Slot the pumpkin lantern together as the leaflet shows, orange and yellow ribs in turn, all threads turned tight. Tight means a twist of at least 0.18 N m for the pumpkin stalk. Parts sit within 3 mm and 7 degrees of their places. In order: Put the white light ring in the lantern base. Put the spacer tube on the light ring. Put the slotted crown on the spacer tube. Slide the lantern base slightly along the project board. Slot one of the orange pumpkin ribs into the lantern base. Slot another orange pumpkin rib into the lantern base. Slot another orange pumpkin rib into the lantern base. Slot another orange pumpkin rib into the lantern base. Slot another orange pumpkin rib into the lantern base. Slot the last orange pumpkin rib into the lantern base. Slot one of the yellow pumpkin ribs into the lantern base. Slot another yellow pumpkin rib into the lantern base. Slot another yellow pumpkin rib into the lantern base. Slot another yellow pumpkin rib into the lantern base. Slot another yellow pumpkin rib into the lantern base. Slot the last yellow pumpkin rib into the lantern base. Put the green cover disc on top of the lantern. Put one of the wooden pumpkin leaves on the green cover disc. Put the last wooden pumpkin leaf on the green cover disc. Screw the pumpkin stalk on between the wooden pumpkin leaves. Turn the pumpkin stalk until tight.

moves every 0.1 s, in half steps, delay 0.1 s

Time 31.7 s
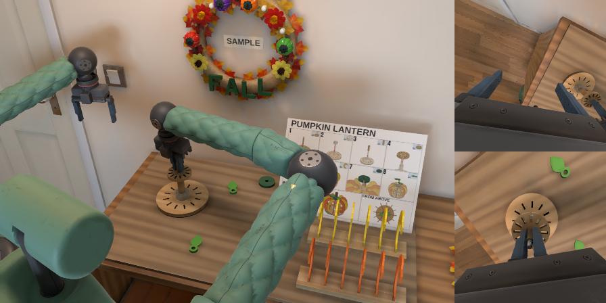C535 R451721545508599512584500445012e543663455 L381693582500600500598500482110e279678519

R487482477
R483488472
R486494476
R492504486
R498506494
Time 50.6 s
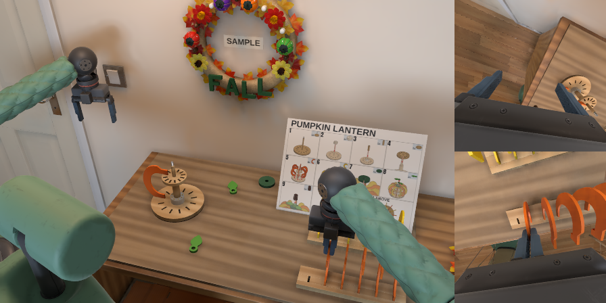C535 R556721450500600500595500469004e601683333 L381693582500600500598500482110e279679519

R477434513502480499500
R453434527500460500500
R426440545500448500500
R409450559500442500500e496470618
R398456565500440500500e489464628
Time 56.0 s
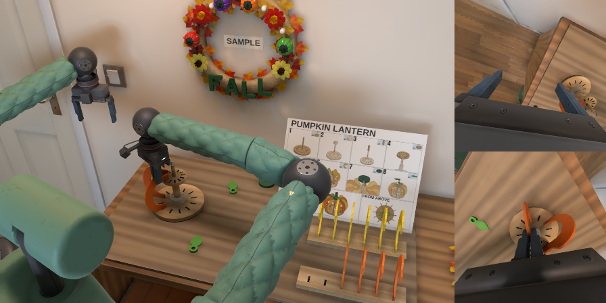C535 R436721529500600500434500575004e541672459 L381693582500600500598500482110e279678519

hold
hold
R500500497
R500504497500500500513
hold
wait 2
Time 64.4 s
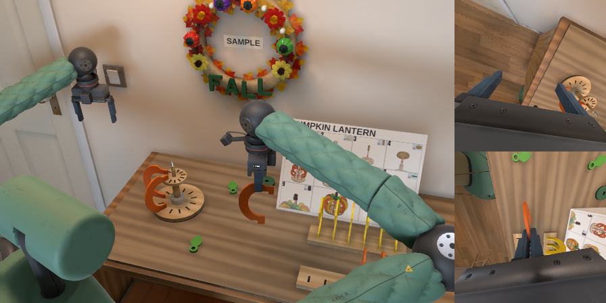C535 R511693484500600499506501600004e591659386 L381693582500600500598500482110e279679519

R422482549503430500500
R418480552502428499500
R422482549500430500500
R420482550500428500500e449508596
R425482547501430502500e447504588
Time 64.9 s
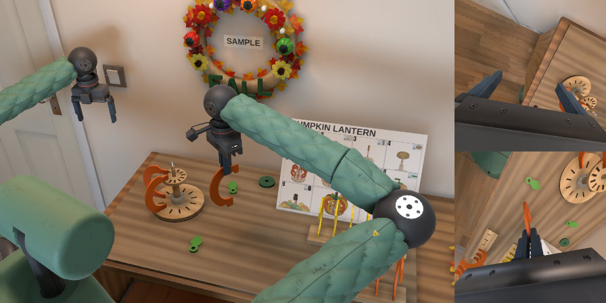C535 R489689498501600499442501582004e580659411 L381693582500600500598500482110e279679519

R428482544501430502500e446502581
R431484542501430502500e444476565
R431484542500430500500e442474561
R429484543500428500500e439496571
R429486546501432502500e439512574
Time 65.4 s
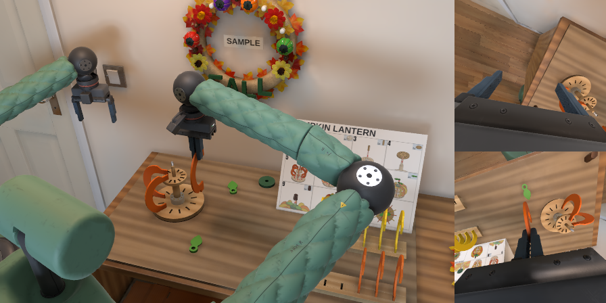C535 R469685511500600499404501528004e566654430 L381693582500600500598500482110e279679519

R431486545501440502500e436512571
R432486543503448500500e435490559
R446486532503466500500e443468537
R459486522501480502500e454474529
R480494510500492500500
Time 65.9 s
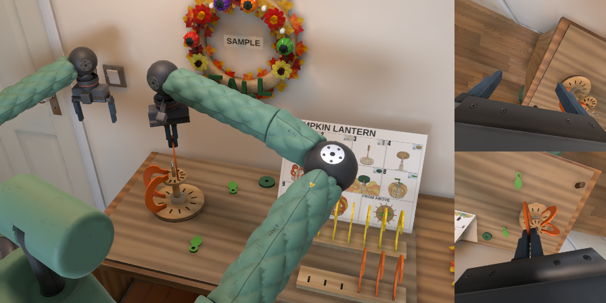C535 R452682523500600500402500483004e550650444 L381693582500600500598500482110e279678519

R494496502
hold
R502496496501500502500
hold
hold
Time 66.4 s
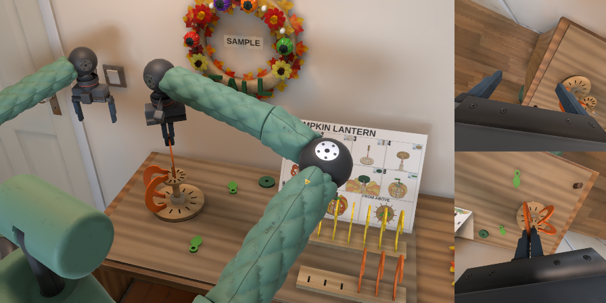C535 R450682524500600500402500480004e548649446 L381693582500600500598500482110e279678519

hold
hold
hold
R500524497
R500554497
R500582497e502544516
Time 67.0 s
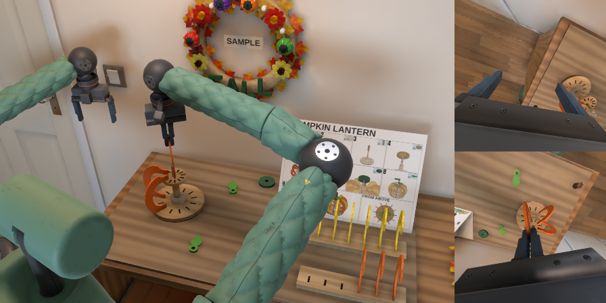C535 R450684524500600500402500480004e548650446 L381693582500600500598500482110e279678519

R500596497
R500598497
R499594496e504560518
R499580496e501548514
R499560496e497536512
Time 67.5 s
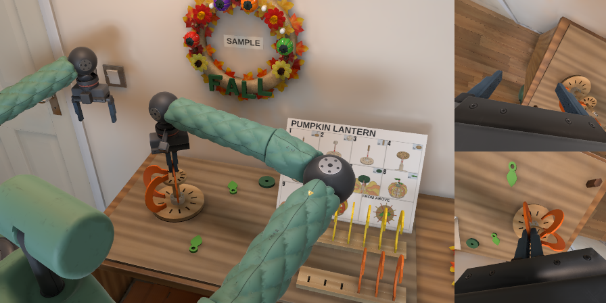C535 R450709524500600500402500480004e551663448 L381693582500600500598500482110e279678519

R500532497
hold
hold
hold
hold
hold
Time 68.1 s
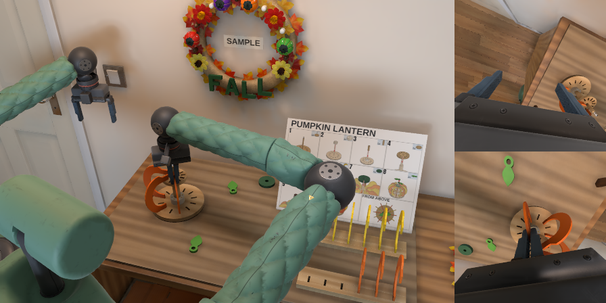C535 R450718524500600500402500480004e552667449 L381693582500600500598500482110e279679519

R500510497
R500520497
R500516497
hold
hold
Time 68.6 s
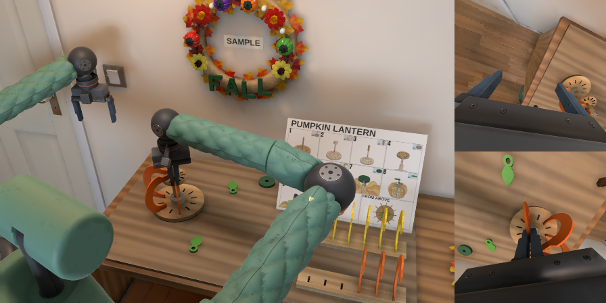C535 R450719524500600501402500480004e552668449 L381693581500600500598500482110e279678519

R502494499
R500472497
R501444494e490476503
R500426490e489462499
R500408490
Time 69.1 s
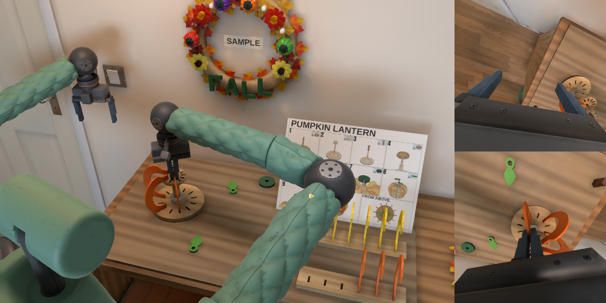C535 R450712524500600500402500480004e552666449 L381693582500600500598500482110e279678519

R501400494
R502400499e478456502
R502408499e478456502
R500426497
R499444496
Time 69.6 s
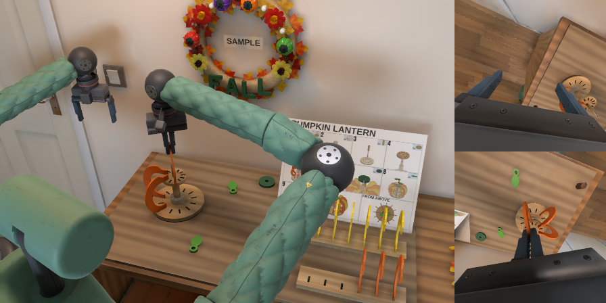C535 R450687524500600500402500480004e549652446 L381693582500600500598500482110e279678519

R502470496
hold
hold
hold
R499498496
hold
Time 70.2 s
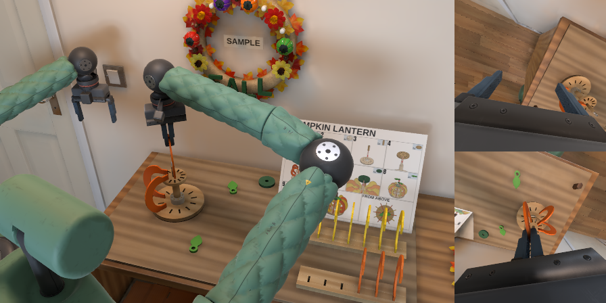C535 R450682524500600500402500480004e548649446 L381693582500600500598500482110e279678519

hold
hold
R500524500
R500554503e497532515
R500580503e502544516
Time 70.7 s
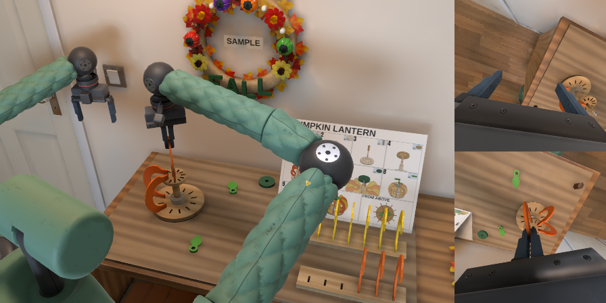C535 R450686524500600500402500480004e548650446 L381693582500600500598500482110e279678519

R502594499e505552516
R502596496
R499594496
R499580496
R499562496e497536512
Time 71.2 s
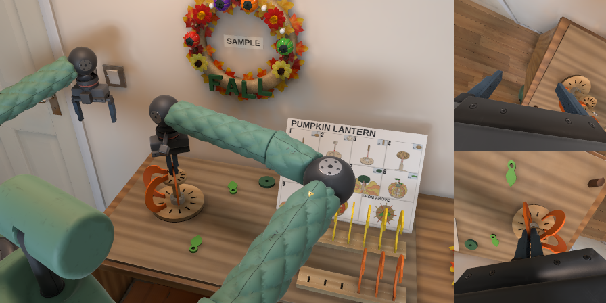C535 R450711524500600500402500480004e551663448 L381693582500600500598500482110e279678519

R500530497
R500506497
hold
hold
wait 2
R500510497
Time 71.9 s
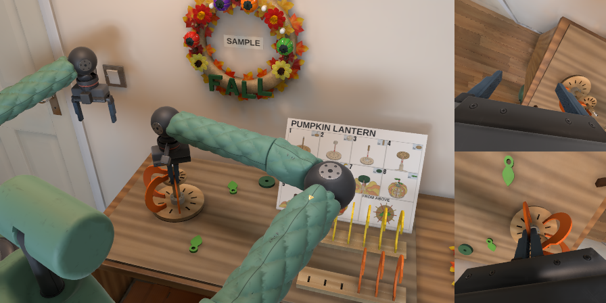C535 R450718524500600500402500480004e552667449 L381693582500600500598500482110e279679519

R500520497
R500516497
hold
hold
hold
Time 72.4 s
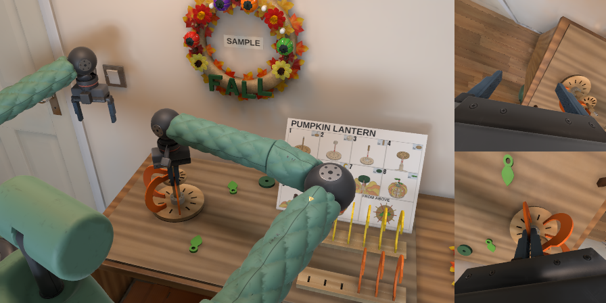C535 R450719524500600501402500480004e552668449 L381693581500600500598500482110e279679519

R500494497
R501470494
R499474493
hold
R500496497
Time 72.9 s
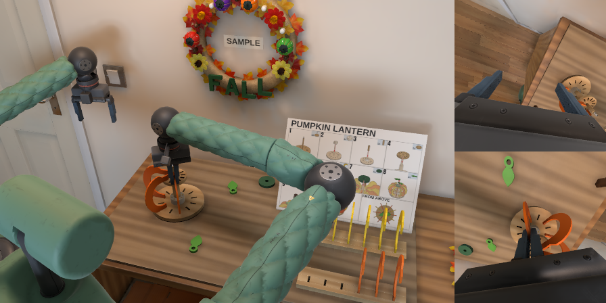C535 R450718524500600500402500480004e552668449 L381693582500600500598500482110e279679519

hold
hold
hold
R500510497
R500520497
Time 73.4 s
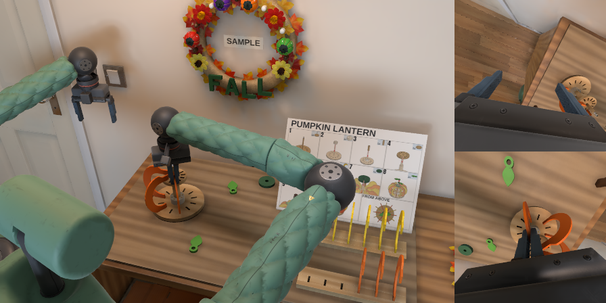C535 R450718524500600500402500480004e552668449 L381693582500600500598500482110e279679519

R500516497
hold
hold
hold
hold
hold
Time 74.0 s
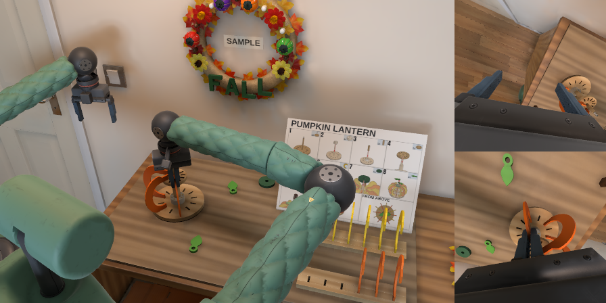C535 R450721524500600500402500480004e552670449 L381693582500600500598500482110e279679519

hold
R499494496
hold
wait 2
R500500497
R500504497500500500513
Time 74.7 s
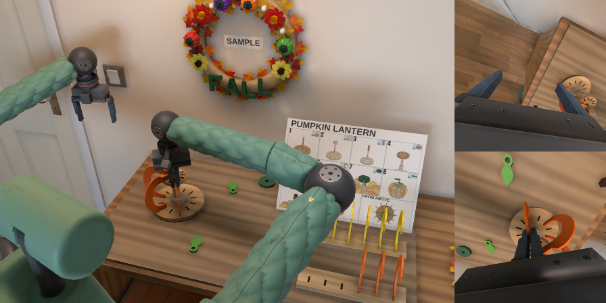C535 R450721524500600500402500480004e552669449 L381693582500600500598500482110e279679519

hold
hold
hold
R500492497
R502472496500502500500e492488503
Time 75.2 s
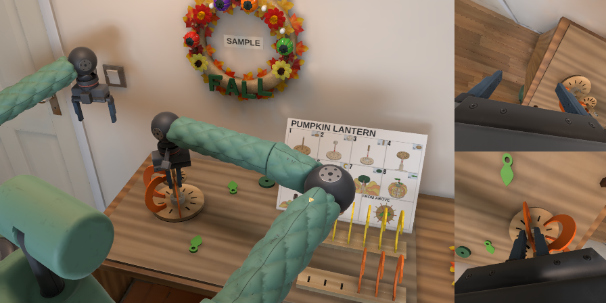C535 R450722524500600500402500480017e552670449 L381693582500600500598500482110e279679519

R505450493500508500500e494476499
R522444480500530500500e510474484
R547448466500552500500e530470464
R570456450500566500500e548472444
R582462443500570500509e558474431
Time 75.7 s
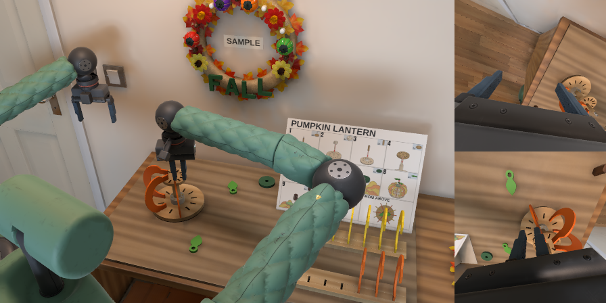C535 R457710519500600500400500508017e556662444 L381693582500600500598500482110e279679519

R587470439500570500500e560482427
R588474438500570500500e558482421
R588480438498570501500e555484418
R587486442500570500500e551490419
R583492444500568500500e546494423
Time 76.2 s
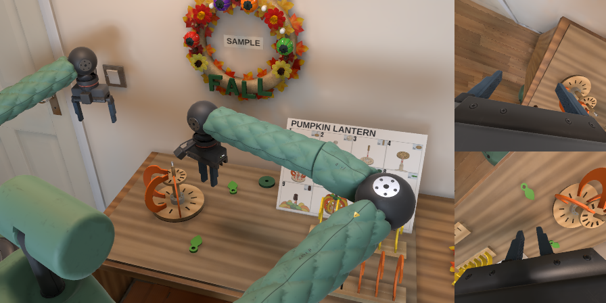C535 R481703503500600500427500568026e573655421 L381693582500600500598500482110e279679519

R580500447500568500500e542498424
R579502448500570500500e537498425
R582508448497570500500e535502424
R582508448497570500500e533504423
R583508447500570500500e531508420
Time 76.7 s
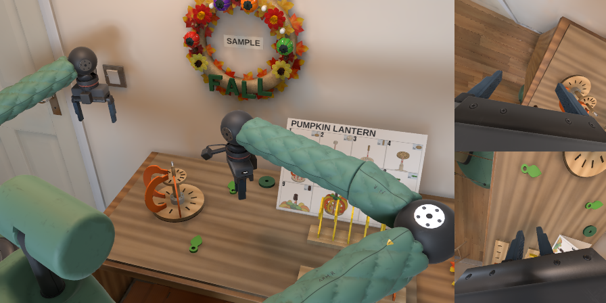C535 R503705489500600500484500599026e586653397 L381693582500600500598500482110e279679519

R582506446500570500500e530510418
R588506443500572500500e527512412
R588502443500570500500e523512413
R591502441499570498500e520514413
R587500442499568498500e516514416
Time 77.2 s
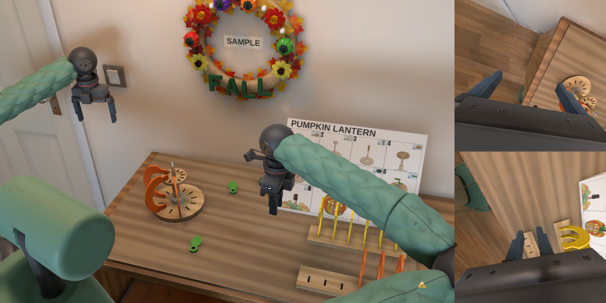C535 R526707475499600500548500588026e594655370 L381693582500600500598500482110e279679519

R583500444500570500500e511514420
R580500447500570500500e509516424
R577500449500568500500e505514429
R576502451499570498500
R576502451499570498500
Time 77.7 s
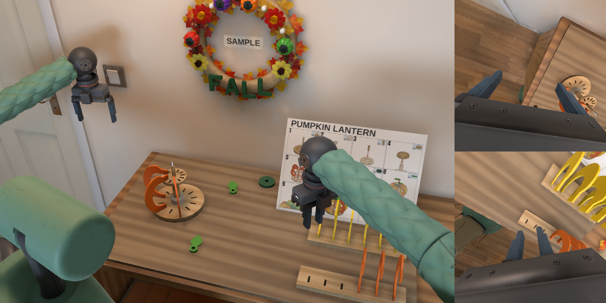C535 R548708461500600500592500540026e597659346 L381693582500600500598500482110e279679519

R579502448500570500500
R579502448500566500500
R576504451500556500500e496518447
R569504455500546500500
R557500463499532498500
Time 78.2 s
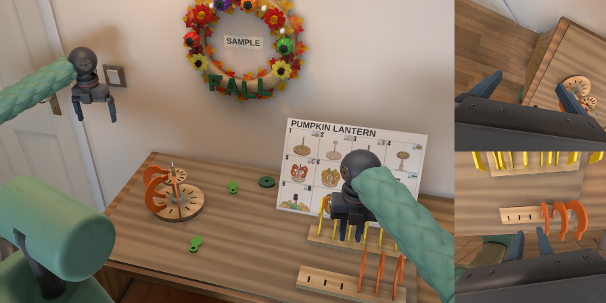C535 R569709448499600500598501481026e597665326 L381693582500600500598500482110e279679519

R543500471499520498500
R523498484
R506498495
hold
hold
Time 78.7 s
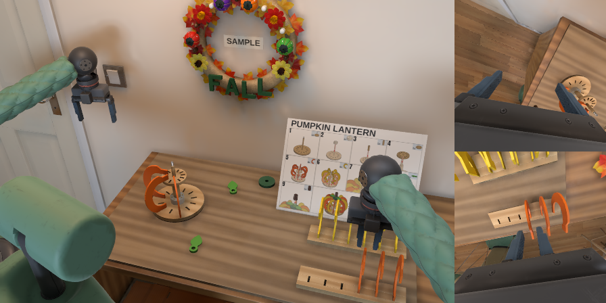C535 R577710443500600500595500469026e596668319 L381693582500600500598500482110e279679519

hold
hold
hold
R500498497
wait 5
R500500497
hold
hold
hold
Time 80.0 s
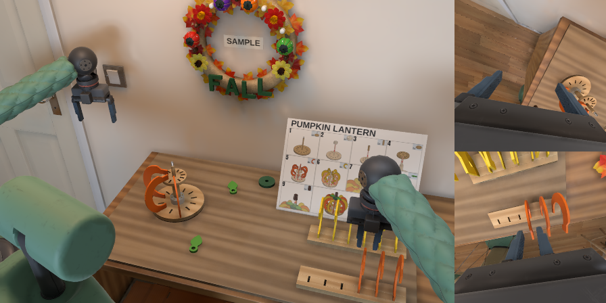C535 R577710443500600500595500469026e596668319 L381693582500600500598500482110e279679519

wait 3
R500522497
R500546497
R500552497500502500500e504512505
R500544497e503510508
R499526496e502504506
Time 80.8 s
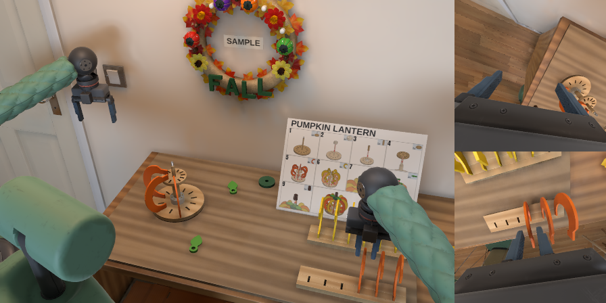C535 R577719443500600500595500468026e596671319 L381693582500600500598500482110e279679519

R499510496501500502474
hold
hold
hold
hold
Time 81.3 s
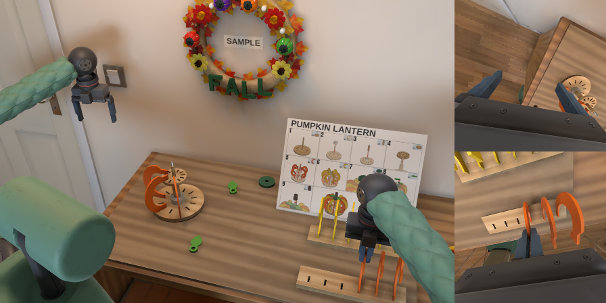C535 R577722443500600500595500468004e596672318 L381693582500600500598500482110e279679519

hold
R499494498
R499472498
R496448501502502499500
R475434517500514500500
R450432537500526500500
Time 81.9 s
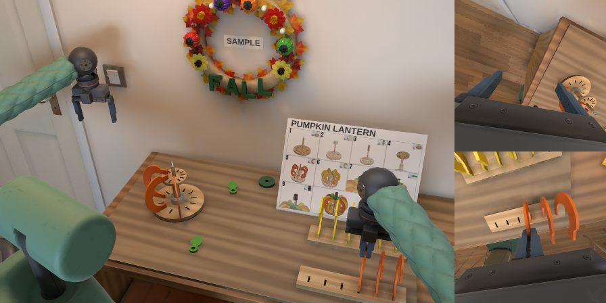C535 R577716444500600500595500467004e596670319 L381693582500600500598500482110e279679519

R426440558500532500500e501442586
R409450569500534500500e498438601
R403458574500534500500e493438610
R400462577500536500500e488440614
R401466575501538502500e482442613
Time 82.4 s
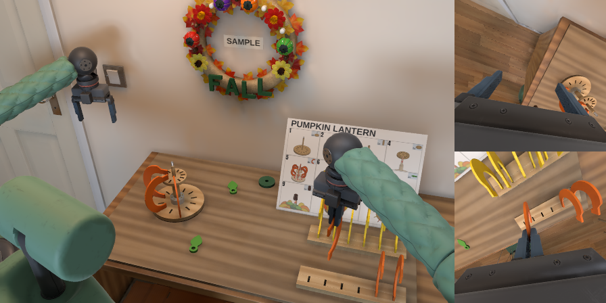C535 R557702460500600500581500442004e596655340 L381693582500600500598500482110e279679519

R401472575501540502500e476444615
R400476574501542502500e469446616
R400480577502542499500e462448619
R398480578502542499500e455450620
R398480578501542502500e449454616
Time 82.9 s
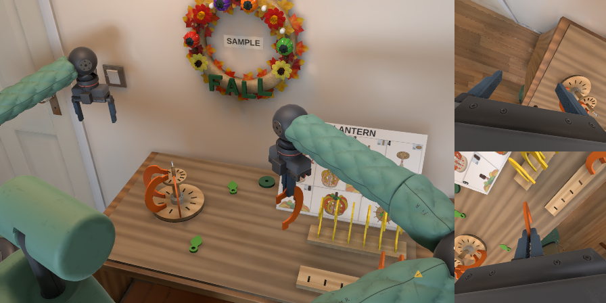C535 R530695481501600499554499416004e588639369 L381693582500600500598500482110e279679519

R400478577501540502500e444456616
R403478574503538500500e439460610
R400476577503538500500e430460611
R400476577501540502500e422462608
R401476575500542500500e417464604
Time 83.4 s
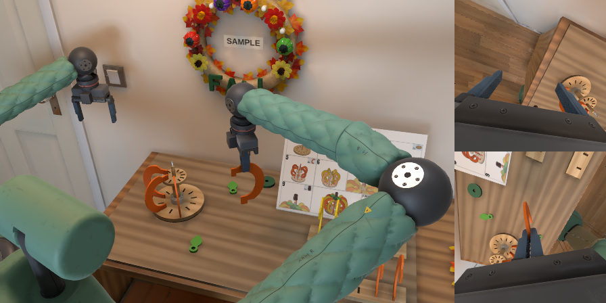C535 R502690503500600500519500402004e572626397 L381693582500600500598500482110e279679519

R401476575500542500500e413468602
R401478575503542500500e409474597
R408480570503540500500e411480588
R419482562503532500500e415488580
R431482552503522500500e426494568
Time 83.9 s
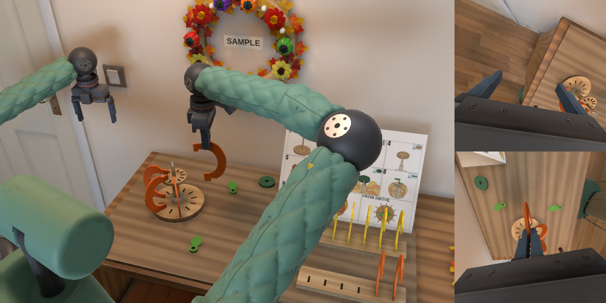C535 R475685524500600499480499402004e548616421 L381693582500600500598500483110e279679519

R449486538501514502500
R463488527500508500500
R481494512
R494496502
R500496497501500502500
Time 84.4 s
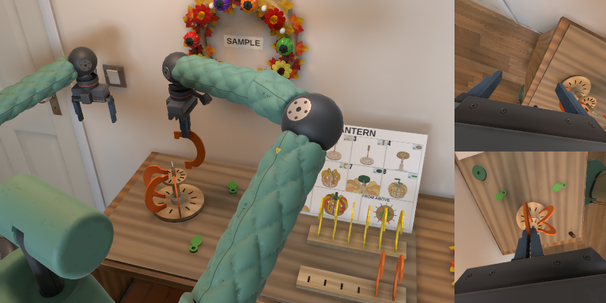C535 R462682534500600499468500405004e536613431 L381693582500600500598500482110e279678519

hold
hold
hold
hold
R502498496
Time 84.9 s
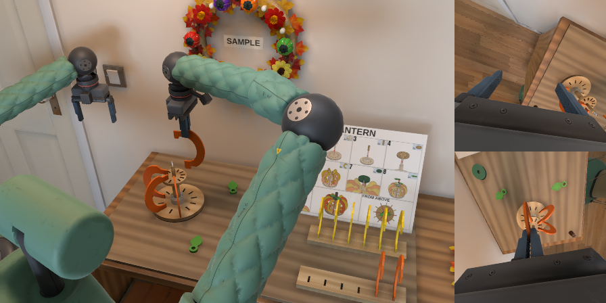C535 R462682534500600500468500405004e536614431 L381693582500600500598500482110e279678519

hold
hold
hold
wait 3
R500524497
R502554499e497526525
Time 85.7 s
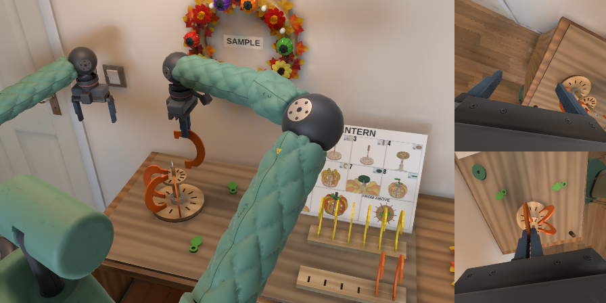C535 R462682534500600500468500405004e536614431 L381693582500600500598500482110e279678519

R502580499
R500592497
R500598497e504546538
R500594497502500499500e499542537
R499578496e499540534
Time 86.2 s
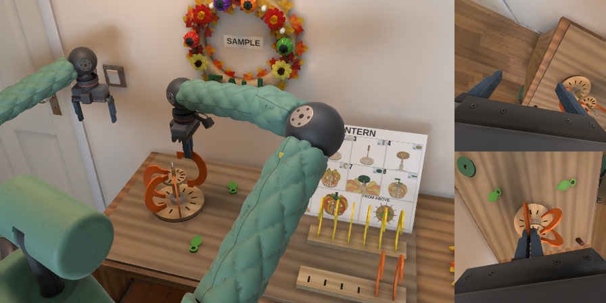C535 R462704535500600500468500405004e538621436 L381693582500600500598500482110e279678519

R499560496e498536530
R502530496e496526521
R502508496e495518517
Re494510512
hold
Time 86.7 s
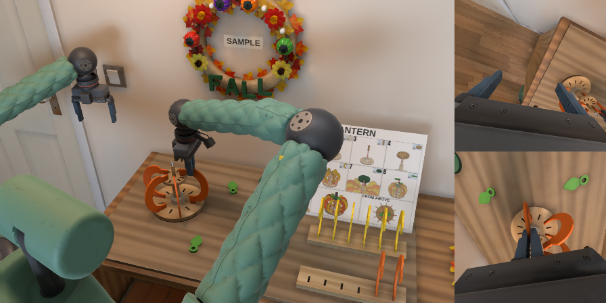C535 R462718534500600500468500405004e539626439 L381693582500600500598500482110e279679519

hold
R499500498
R499504498
R499510496
R501514494
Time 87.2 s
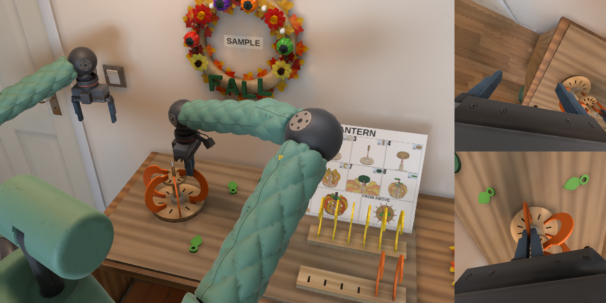C535 R462718534500600500468500405004e539626440 L381693582500600500598500482110e279678519

R502514496
R500514497
hold
hold
R500494497
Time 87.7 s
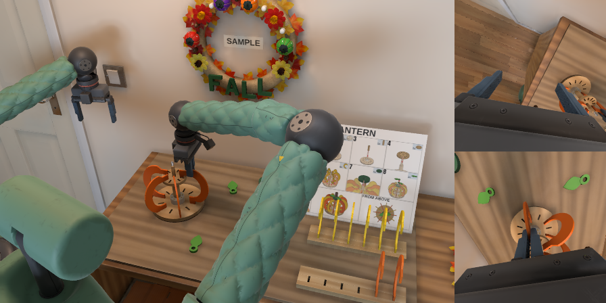C535 R462719534500600501468501405004e539627440 L381693582500600500598500482110e279678519

R502472496
R503446495
R505426493e491480492
R503408495e487474490
R501398494e485474491
